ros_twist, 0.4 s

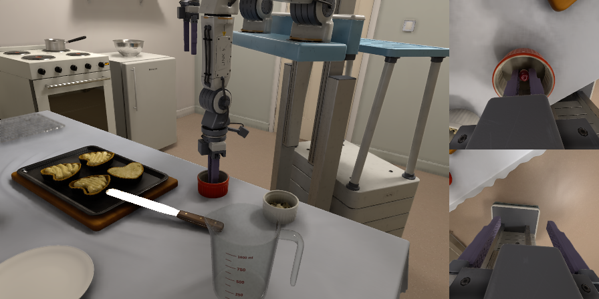R 580 -70 347, 0 0 -100, 0 -100 0, 80. L 618 306 23, 0 0 -100, 0 -100 0, 16. Camera 892 1051 471, -35 -85 -39, -93 36 4

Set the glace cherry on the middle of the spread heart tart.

right_twist: {linear: {x: 0.000, y: 0.000, z: 0.000}, angular: {x: 0.00, y: 0.00, z: 0.00}}
right_gripper: {position: 0.080}
left_twist: {linear: {x: 0.071, y: -0.033, z: 0.154}, angular: {x: 0.00, y: 0.00, z: 0.00}}
left_gripper: {position: 0.015}
